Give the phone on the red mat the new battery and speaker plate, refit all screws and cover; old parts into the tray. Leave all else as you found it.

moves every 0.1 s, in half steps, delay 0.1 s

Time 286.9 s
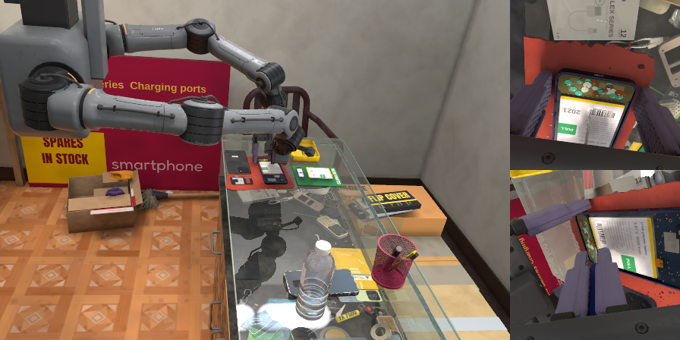C530 R529678585487570570505571430009e479608489 L527688595502599488598500518083e462597635

hold
hold
hold
L500500500500500500495
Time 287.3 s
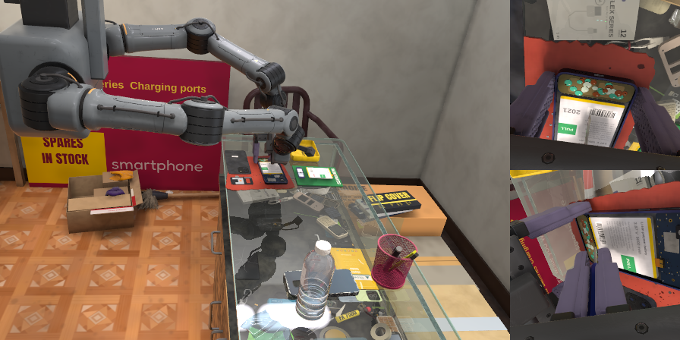C530 R529678585487570570505571430009e479608489 L527688595502599488598500518078e462597635

hold
L500500500500500500495
hold
L500500500500500500495
hold
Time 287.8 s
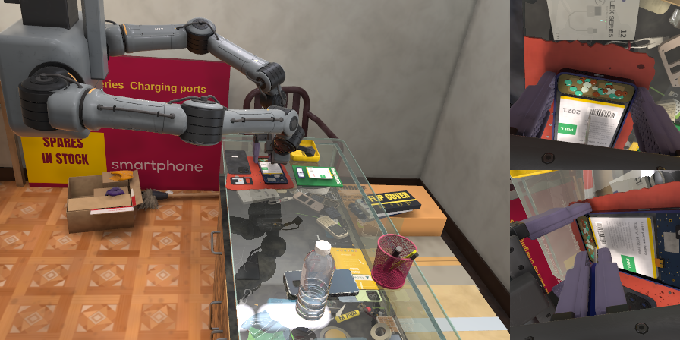C530 R529678585487570570505571430009e479608489 L527688595502599488598500518076e462597635

hold
R498506508
R497514515
R496516514
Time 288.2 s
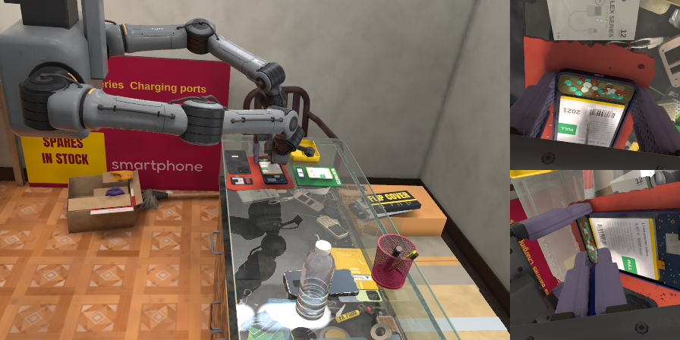C530 R529679586487570570505571430009e479608490 L527688595502599488598500518075e462597635

R499510507
R500506504
R501506506
R499506507500502500500
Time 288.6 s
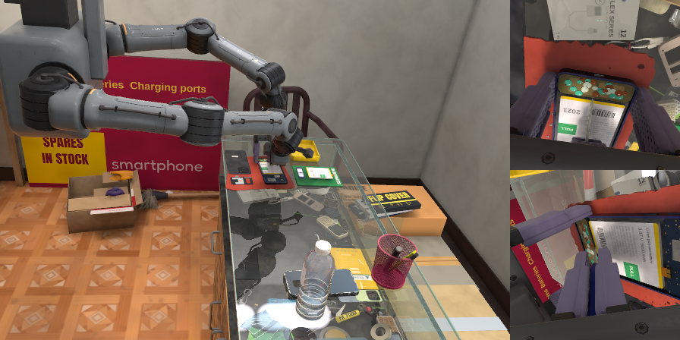C530 R529681588487570571505572430009e478610492 L527688595502599488598500518075e462597635

R498504508
R497504511
R495502516
R495502519
